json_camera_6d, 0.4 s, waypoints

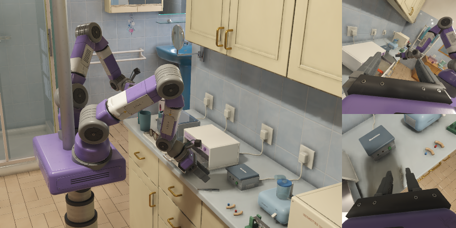R 141 252 1738, 72 66 22, -4 35 -94, 36. L -108 -88 2007, 70 32 -63, -66 -4 -75, 94. Camera 905, 2 -94 -35
{"right": {"position": [0.141, 0.252, 1.738], "rotation": [0.696, -0.661, -0.279, -0.043, 0.350, -0.936], "gripper": 0.036}, "left": {"position": [-0.108, -0.088, 2.007], "rotation": [0.265, -0.945, -0.190, -0.661, -0.035, -0.749], "gripper": 0.094}}

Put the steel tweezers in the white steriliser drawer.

{"right": {"position": [0.155, 0.300, 1.753], "rotation": [0.697, -0.665, -0.270, -0.029, 0.350, -0.936], "gripper": 0.036}, "left": {"position": [-0.107, -0.088, 2.007], "rotation": [0.266, -0.945, -0.190, -0.661, -0.036, -0.749], "gripper": 0.094}}
